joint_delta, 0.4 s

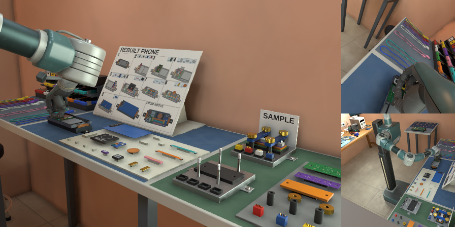R joints 67 10 -87 75 87 -51 -32, 509 180 19, 0 0 -100, 0 100 0, 0, tips 18 40 105, 20 51 106, 7 44 67, -10 40 59, -21 41 54. Torso joints 685. Base. Camera -48 -876 332, 72 65 -25, 68 -74 1

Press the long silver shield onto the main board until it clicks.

R509505503515497491514500t501507497i500494498m500501497r500502497l500501497 B500500500
